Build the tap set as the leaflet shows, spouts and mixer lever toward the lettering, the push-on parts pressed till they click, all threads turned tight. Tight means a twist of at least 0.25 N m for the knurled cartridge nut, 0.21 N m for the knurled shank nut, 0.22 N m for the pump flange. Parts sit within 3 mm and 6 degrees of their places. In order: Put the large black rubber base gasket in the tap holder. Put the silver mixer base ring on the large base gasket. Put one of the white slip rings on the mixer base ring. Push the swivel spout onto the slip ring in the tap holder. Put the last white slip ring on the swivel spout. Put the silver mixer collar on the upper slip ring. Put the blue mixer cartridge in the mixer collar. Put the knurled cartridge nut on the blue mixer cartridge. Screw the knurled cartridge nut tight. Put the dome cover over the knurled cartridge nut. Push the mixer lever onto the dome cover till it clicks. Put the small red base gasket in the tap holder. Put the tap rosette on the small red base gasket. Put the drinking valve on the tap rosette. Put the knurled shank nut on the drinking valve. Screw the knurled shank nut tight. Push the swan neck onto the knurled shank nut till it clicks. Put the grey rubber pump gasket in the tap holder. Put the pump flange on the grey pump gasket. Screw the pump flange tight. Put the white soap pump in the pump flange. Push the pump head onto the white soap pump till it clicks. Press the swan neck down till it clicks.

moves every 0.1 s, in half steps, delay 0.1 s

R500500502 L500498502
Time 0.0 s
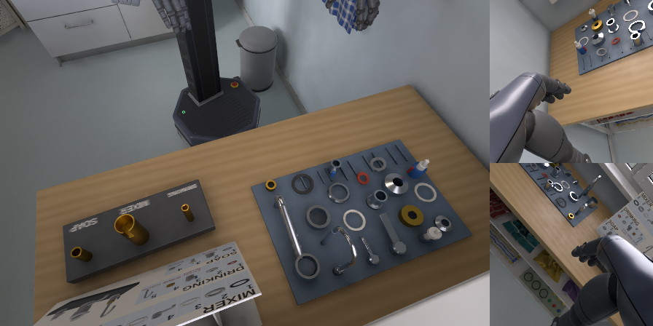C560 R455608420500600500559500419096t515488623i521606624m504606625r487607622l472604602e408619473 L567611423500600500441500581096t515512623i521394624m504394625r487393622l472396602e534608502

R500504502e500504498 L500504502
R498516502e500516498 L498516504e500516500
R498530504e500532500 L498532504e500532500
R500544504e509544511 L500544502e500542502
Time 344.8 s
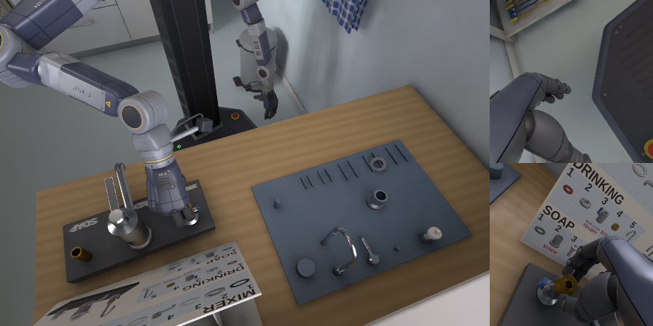C560 R465650305500600501507501400022t514528624i524566625m506565625r490542556l478542551e391594357 L521768482473587540451451572096t515512623i521394624m504394625r487393622l472396602e502641505

R504498500498602502500t503509498i500497500
R504498500498602502500t503509498m501498499e599518469
R502498500500602502500t503508498
R502498500500586502500t504507498i499498499
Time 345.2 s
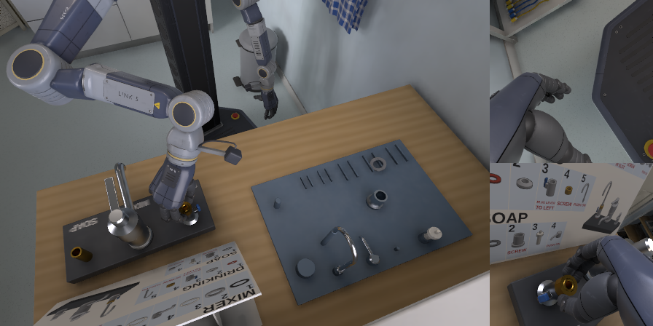C560 R466650305500600500435500424023t514528624i524566625m506565625r490542556l478542551e412598350 L521768482473587540451451572096t515512623i521394624m504394625r487393622l472396602e501641505

R502498500498548502500t504506499i499499499m500498499r500500501l500500501
hold
Rt504508499i500497500m500496499
R500498500t504511497i500495499m500494498
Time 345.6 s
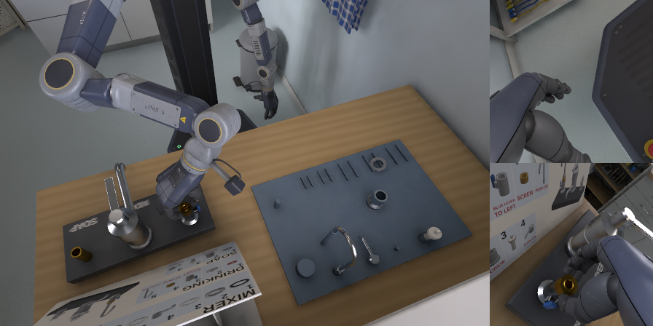C560 R466650305500600500415500447023t514528624i523567625m506566625r490542557l478542552e418599350 L521768482473587540451451572096t515512623i521394624m504394625r487393622l472396602e501641505

Rt502506498i500497499m500497499
R500498498500498500500t500501500i500500499m500500499
R500498498500492500500t500498500i499502500m500502500
R500498500500482500500t500497500i499503500m500503500e486492499
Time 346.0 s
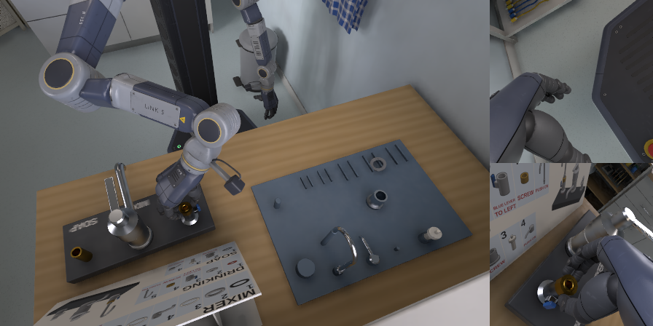C560 R466650305500600500417500445025t513527624i523567625m506567625r490542557l478542552e417599350 L521768482473587540451451572096t515512623i521394624m504394625r487393622l472396602e501641505

R500498500500464500500t501497500i500504500m500503500
R500498500500432500500i500501500e438486508
R498498502500408500500t501498500m500502500r500500502l501498502
R496498504500400500500t501498500i500500501r500500504l500499503e404480527
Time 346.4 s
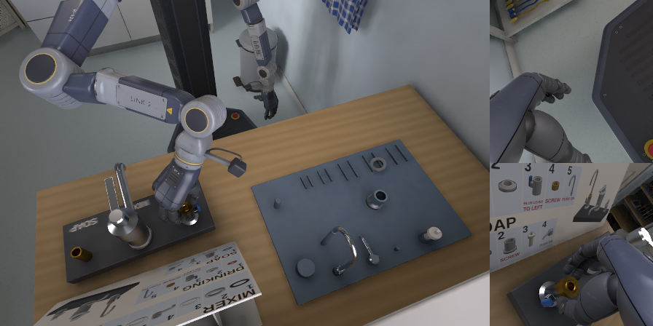C560 R466650304500600500451500413031t514524624i523570625m506570625r490542558l478541552e404597352 L521768482473587540451451572096t515512623i521394624m504394625r487393622l472396602e501641505

R498498504500398500500r500499504l501498505
R500498502500398498500e415474536
R500498502500402498500m500500501r500500502l500500503
R500498502500412498500r500500502l500500502e444460525
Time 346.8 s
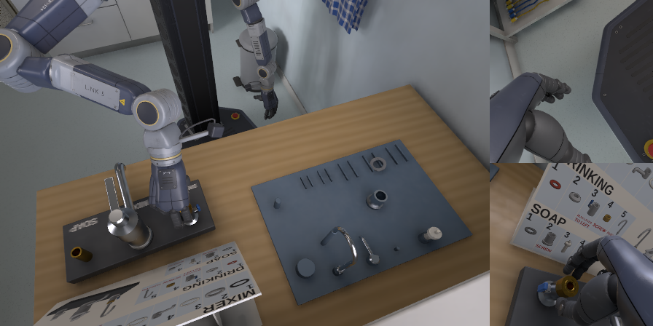C560 R466650305499600500526501403033t515523624i523570626m506571625r490542562l479539557e386591360 L521768482473587540451451572096t515512623i521394624m504394625r487393622l472396602e502641505

R498498502500422498500r500500502
R498498500500428500500r500500502l501500501
R500498498500434498500r500500502l501500501
R500496498500438498500r500499501
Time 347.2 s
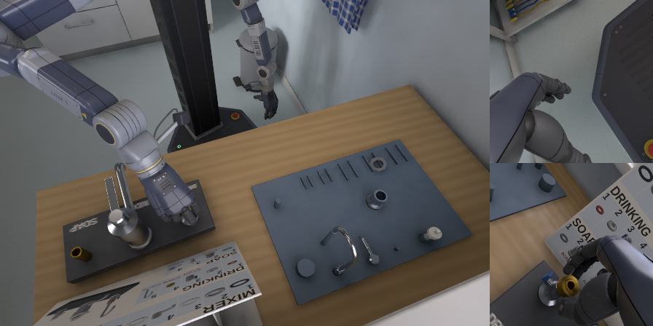C560 R466650305499600500577501437033t515523624i523570626m506571626r490542565l479539559e381585362 L521768482473587540451451572096t515512623i521394624m504394625r487393622l472396602e502641505

R498496500500436498500r500499501
R500498502500430498500r500499501
R502498502500428500500e533550491
R502498502500420500500
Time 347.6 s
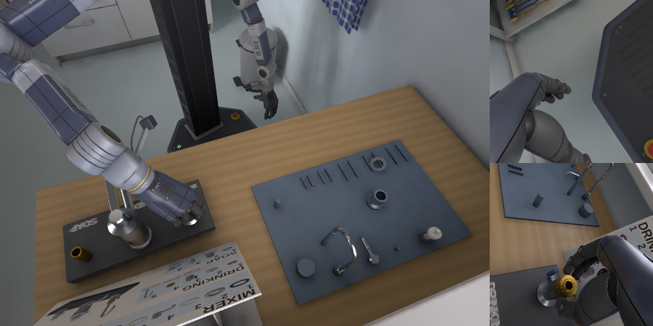C560 R466650304500600500597500477033t515523624i523570626m506571626r490540566l479539559e385593361 L521768482473587540451451572096t515512623i521394624m504394625r487393622l472396602e501641505

R500500502500406500500
R500498502498400500500
R500498504498398500500
R500498504500398502500e618462451
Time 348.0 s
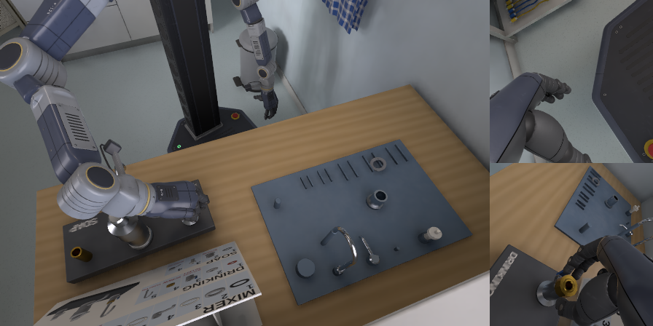C560 R466650304500600500587500549033t515523624i523570626m506571626r490540566l479539559e403593351 L521768482473587540451451572096t515512623i521394624m504394625r487393622l472396602e501641505

R500498502500398502500
R500496500498426500500
R500496502498468502500
R496498502498492502500
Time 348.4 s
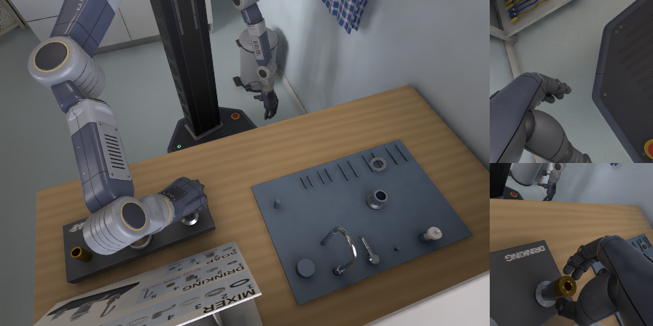C560 R466650304501600500551499586033t515523624i523570626m506571626r490540566l479539559e422588346 L521769482472587540451451572096t515512623i521394624m504394625r487393622l472396602e501641506

R496498502
Ri501498500m500498500
R502498502500502502500t500504501i501495500m500495500
R502498502
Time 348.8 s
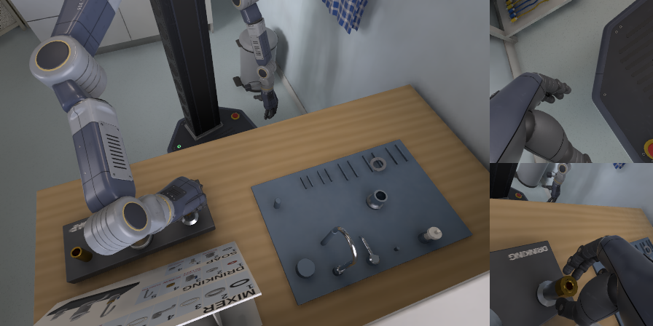C560 R466650305500600500550500586030t515524624i524568626m506568626r490540566l479539559e423588346 L521768482473587540451451572096t515512623i521394624m504394625r487393622l472396602e501641506

R500498502500510500500t500505500
R498498502500522500500t500506498i499496499m500497499e470500503
R498500502498546500500t500503499i499499499m500500499
R498500502498576500500
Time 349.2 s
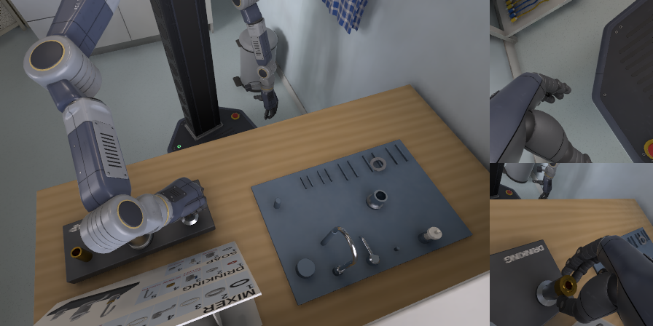C560 R466650304500600500566500575024t514527624i524565625m506565625r490540566l479539559e415589347 L521768482473587540451451572096t515512623i521394624m504394625r487393622l472396602e501641505

R498498504500596500500t501503500e383526539
R498496502500602498500t501502500
R498498502498600498500t501506499i500497500m500497500r500500499l500500499e402514551
R500498502498598500500t502510497i500495499m500494498r500500497l500500497
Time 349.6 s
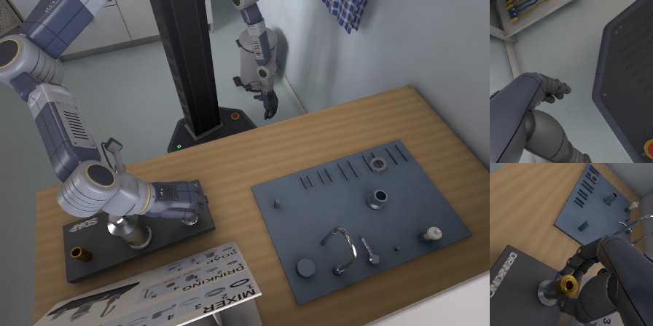C560 R466650304499600500599501510024t514528624i524566625m506566625r490540566l479539559e391593357 L521768482473587540451451572096t515512623i521394624m504394625r487393622l472396602e502641505

R502498504500590498500e439488536
R502498504500578498500t501508498m500495499r500500497l501500497
R500498502500570498500t501507498m500497499r500500497l501501498e473482515
R500498502498568500500t502507499l501501498
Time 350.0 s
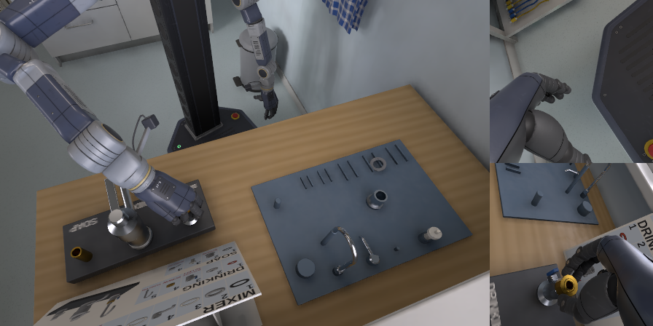C560 R466650304500600500587500450022t514528624i524565625m507565625r490540562l479540556e381590363 L521768482473587540451451572096t515512623i521394624m504394625r487393622l472396602e501641505

R500498504500568500500t502506499i499497499r500500497l500500498
R500498504500566500500t502505499r500501498l500500498
R502498502500570500500l499501499
R502498502500580500500l500501500
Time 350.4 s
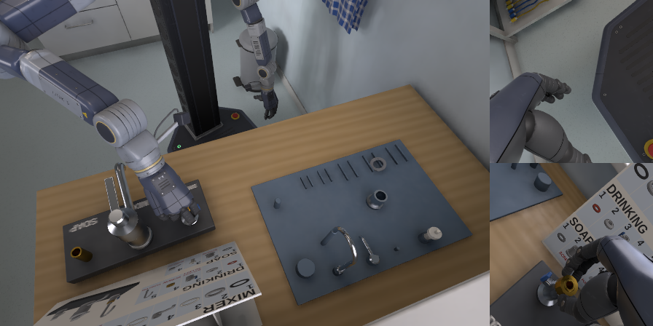C560 R466650305500600500544500410023t514528624i524565625m507565625r490541559l478541553e382588362 L521768482473587540451451572096t515512623i521394624m504394625r487393622l472396602e501641505

R500498502500588500500t502506499i499497500
R500498502500596500500t502507499r499501499e567530468
R500498502500602502500i499496499l500500499
R500498500500602502500e597520461
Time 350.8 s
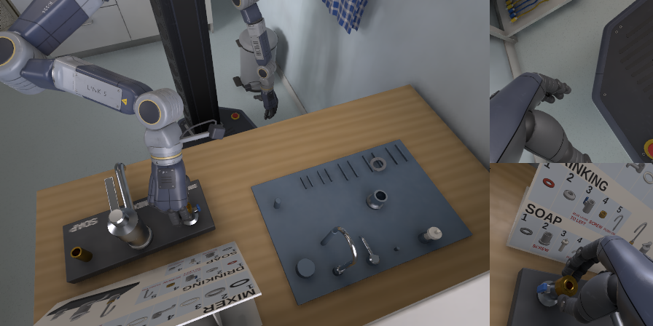C560 R466650305500600500473500404023t513527624i524565625m507565625r490542558l478541553e395595356 L521768482473587540451451572096t515512623i521394624m504394625r487393622l472396602e502641505

R500498502500602502500t502506499i500498500m500498500
R500498502500604502500t504505499i500499500r500500501l501500501e604516474
R500500504500594502500t505504499i500499500m500499500r500499502l501499502
R498500504502556504500i500500499r500499503l501499503
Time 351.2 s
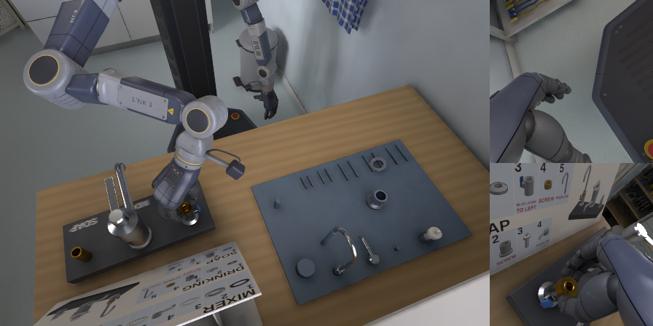C560 R466650304500600499420500440023t514527624i524564625m507566626r490542559l479541554e415599350 L521768482473587540451451572096t515512623i521394624m504394625r487393622l472396602e501641505

R498500504t502503500i500501500r500499503
Rl500500502
R496500504500502500500t501505499i499498500m499496498
R498500504
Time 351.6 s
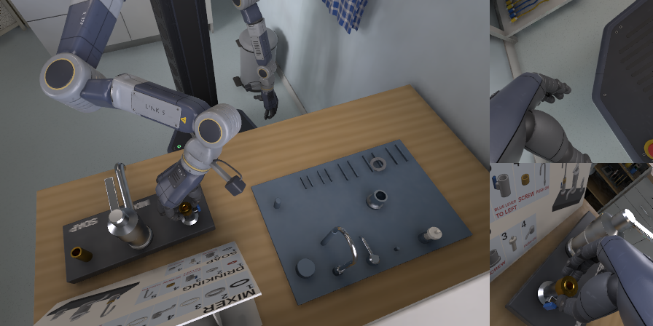C560 R466650305499600500415499447024t515527625i524566626m506566625r490541562l478540556e418599350 L521768482473587540451451572096t515512623i521394624m504394625r487393622l472396602e502641505

Rm500497499r500500499l500500499
Rt500503500i500499500m500499500
R498498502500498500500t500501500r500501500l501500500
R498498502500494500500t500499500i500501500m500501500r500500501l500500501
R500500502500484500500t500498500i500502500m500502500
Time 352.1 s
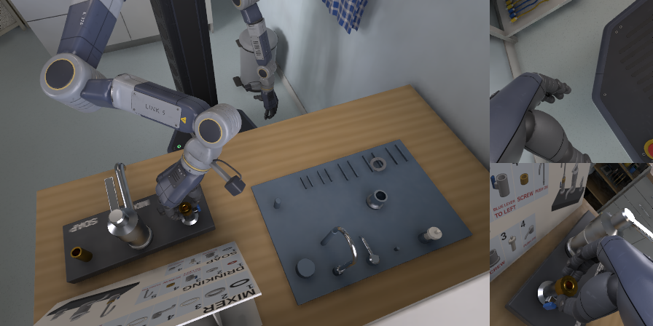C560 R466650305499600500416499445025t515526625i524566626m506566625r490541562l479540556e417599350 L521768482473587540451451572096t515512623i521394624m504394625r487393622l472396602e502641505

R500500502500468500500t500497500i500504500m500504500
R500498502500440500500t500496500i500504500e444488507
R498498502500414500500t500497500r500500501l501500501
R498498502500402500500t500499500m500501500r500500502e406480523
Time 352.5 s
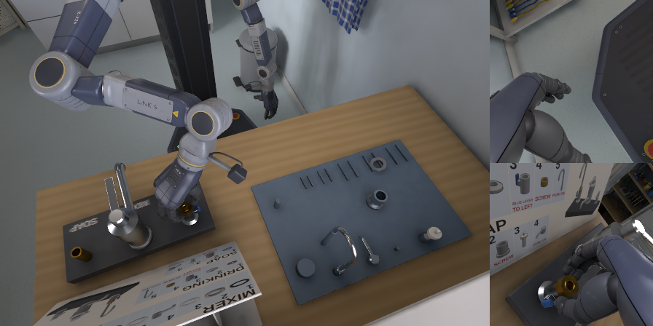C560 R466650304499600500440499420032t515523625i524570626m506570625r490541562l478540557e406598352 L521768482472587540451451572096t515512623i521394624m504394625r487393622l472396602e502641505

R498498502500400498500m500501500r500500502l500500502
R500498502502402498500r500500502e413478536
R500498502502404500500r500500502l500500501
R500498502500410498500e442466528
